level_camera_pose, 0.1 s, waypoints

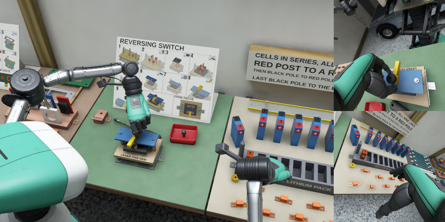R 218 858 585, 0 100 0, 68 0 73, 96, tips 15 -12 123, 21 106 124, 4 106 125, -13 107 122, -28 104 102. L -158 947 894, -1 100 0, -21 0 98, 19, tips 15 -23 124, 15 -71 126, 7 -44 68, -10 -41 60, -22 -41 53. Base. Camera 1926, -4 69 72, 100 5 0
R554715396500600500568500573096t500500500i500500500m500500500r500500500l500500500 L460737473499600500479500598019t500500500i500500500m500500500r500500500l500500500 B500500500

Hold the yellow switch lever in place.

R555714396500600500568500573096 L460737473500600500421500561019m499500504r500501505l501501504
